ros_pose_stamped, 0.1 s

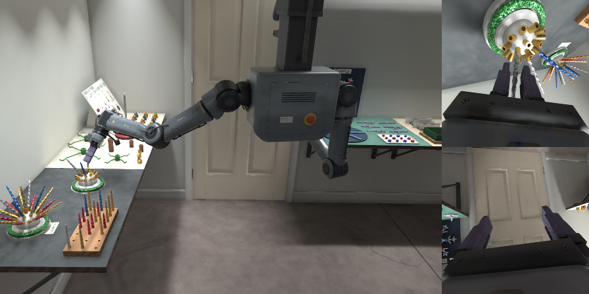R 522 -183 912, 77 10 -63, -16 99 -3, 94. L 259 848 879, -49 44 -75, -86 -12 49, 23. Base. Camera -1327 516 1594, 91 -17 -39, -17 -99 3
right_pose: {position: {x: 0.5216, y: -0.1826, z: 0.9120}, orientation: {x: -0.078, y: 0.898, z: 0.019, w: 0.432}}
right_gripper: {position: 0.0940}
left_pose: {position: {x: 0.2588, y: 0.8477, z: 0.8794}, orientation: {x: 0.662, y: -0.662, z: -0.352, w: 0.019}}
left_gripper: {position: 0.0227}
base: {forward: 0.0000, left: 0.0000, turn_left: 0.000}

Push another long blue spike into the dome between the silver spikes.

right_pose: {position: {x: 0.5213, y: -0.1826, z: 0.9117}, orientation: {x: -0.078, y: 0.898, z: 0.019, w: 0.432}}
left_pose: {position: {x: 0.2625, y: 0.8408, z: 0.8829}, orientation: {x: 0.674, y: -0.650, z: -0.351, w: 0.010}}
